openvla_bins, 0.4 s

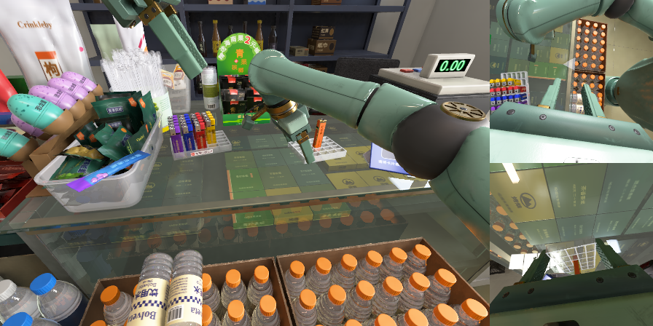R 140 -37 550, 45 66 60, -29 -53 80, 86. L -70 -137 299, 52 71 47, 2 54 -84, 40. Camera 292, 0 -83 -55

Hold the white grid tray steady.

128 128 128 128 128 127 225 128 128 128 128 128 128 93
